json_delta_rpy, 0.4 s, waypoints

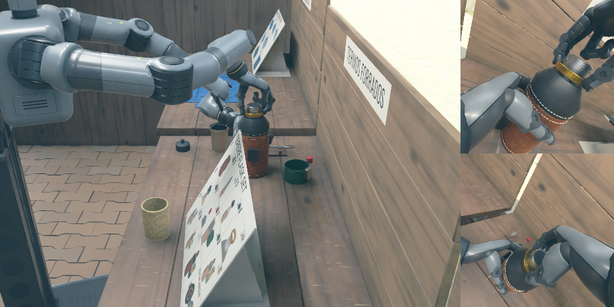R 651 -55 219, -2 1 -100, 100 -2 -2, 50, tips 16 11 124, 26 78 125, 6 78 124, -14 43 57. L 652 -48 113, -10 -93 -36, -99 11 0, 96, tips 17 11 123, 29 -105 124, 6 -101 124, -17 -98 121. Base. Camera 176 -1299 750, 27 85 -46, 95 -31 -1

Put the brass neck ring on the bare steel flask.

{"right": {"position": {"x": 0.2, "y": -1.7, "z": -6.3}, "rotation": {"roll": -0.7, "pitch": 0.5, "yaw": -51.0}, "grip": 0.37, "thumb": {"thumb_x": 3.0, "thumb_y": 34.3, "thumb_z": -8.0}, "index": {"index_x": -1.0, "index_y": -16.7, "index_z": -2.9}, "middle": {"middle_x": 0.0, "middle_y": -17.0, "middle_z": -4.5}, "ring": {"ring_x": 0.1, "ring_y": 0.1, "ring_z": 0.0}}, "left": {"position": {"x": 0.2, "y": -0.7, "z": -0.2}, "rotation": {"roll": 0.2, "pitch": 0.1, "yaw": 0.0}, "grip": 0.86, "thumb": {"thumb_x": 2.5, "thumb_y": -33.9, "thumb_z": 3.9}, "index": {"index_x": -1.2, "index_y": 18.6, "index_z": 4.3}, "middle": {"middle_x": 0.0, "middle_y": 14.1, "middle_z": -0.1}, "ring": {"ring_x": -0.1, "ring_y": 4.8, "ring_z": 0.6}}}
